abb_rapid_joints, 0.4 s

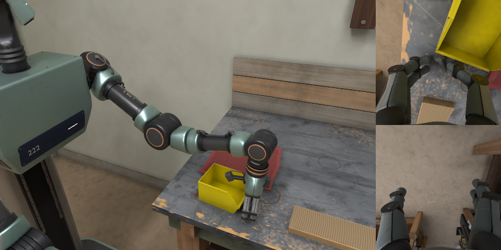R joints 25 0 83 0 -108 -90, 544 -238 713, 0 0 -100, 0 100 0, 126, tips 0 -75 146, 12 74 147, -12 74 147. L joints 55 -5 48 -1 -107 -74, 650 189 807, -7 -2 -100, -22 98 0, 33, tips 0 25 145, 12 -24 147, -12 -24 147. Torso joints 611. Camera 800 -453 1478, -41 76 -50, 89 45 -4
T_ROB_R: MoveAbsJ [24.9,0.0,82.9,-0.1,-107.7,-90.0], vmax, fine, tool0;
T_ROB_R: g_MoveTo 126.1;
T_ROB_R: Set_thumb [0.0,-74.9,145.6];
T_ROB_R: Set_index [11.5,73.6,146.7];
T_ROB_R: Set_middle [-11.5,73.6,146.7];
T_ROB_L: MoveAbsJ [55.2,-4.6,47.5,-1.5,-106.7,-73.7], vmax, fine, tool0;
T_ROB_L: g_MoveTo 32.6;
T_ROB_L: Set_thumb [0.0,25.4,145.2];
T_ROB_L: Set_index [11.5,-24.4,146.7];
T_ROB_L: Set_middle [-11.5,-24.2,146.7];
Set_torso [610.6];

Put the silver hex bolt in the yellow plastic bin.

T_ROB_R: MoveAbsJ [25.0,-0.1,82.7,-0.1,-107.6,-90.0], vmax, fine, tool0;
T_ROB_L: MoveAbsJ [55.1,-4.5,45.3,-1.4,-104.3,-73.8], vmax, fine, tool0;
T_ROB_L: Set_thumb [0.0,24.7,145.4];
T_ROB_L: Set_index [11.5,-24.5,146.9];
T_ROB_L: Set_middle [-11.5,-24.3,147.0];
